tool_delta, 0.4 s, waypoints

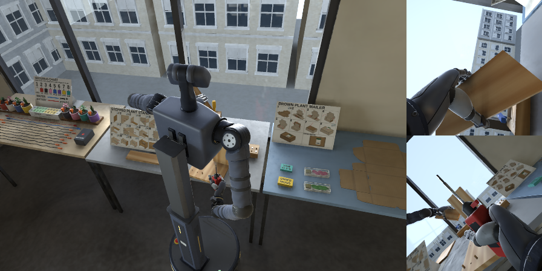R -43 1282 1039, -53 -5 85, 83 -26 50, 0, tips 24 33 125, 21 47 112, 6 33 95, -8 33 95, -26 44 104. L -114 1136 1577, -2 64 77, -85 40 -36, 96, tips 15 16 121, 21 -111 121, 4 -110 125, -12 -110 121, -28 -103 103. Base. Camera 2225, -5 67 74, 100 8 0

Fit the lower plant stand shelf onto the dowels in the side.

R500500500500500500500t496521495i499486492m501493483r502493490l509492494 L502501499502499501500t494480503i500511503m499512502r500509503l500500500 B500500500
